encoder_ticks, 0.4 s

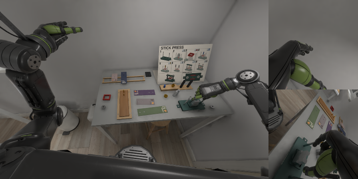R joints 35 59 -23 84 100 -93 -92, 448 -368 101, 19 3 -98, -18 98 0, 41, tips 15 8 124, 15 84 125, 7 44 67, -10 41 59, -22 40 53. L joints 38 35 9 137 25 -88 111, 492 298 457, 85 -53 -5, -53 -85 4, 96, tips 15 12 123, 21 -106 124, 4 -106 125, -13 -107 122, -28 -104 102. Torso joints 464. Base. Camera 99 6 578, 63 6 -77, 10 -100 0
2447,2718,1791,3002,3187,988,996,41,15,8,124,15,84,125,7,44,67,-10,41,59,-22,40,53,2484,2448,2145,3607,2330,1048,3306,96,15,12,123,21,-106,124,4,-106,125,-13,-107,122,-28,-104,102,464,0,0,2048

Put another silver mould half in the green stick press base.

2576,2645,1760,2965,3168,912,988,46,15,4,124,15,89,125,7,44,74,-10,40,65,-21,39,58,2484,2447,2144,3606,2330,1049,3305,96,15,12,123,21,-106,124,4,-106,125,-13,-107,122,-28,-104,102,464,0,0,2048
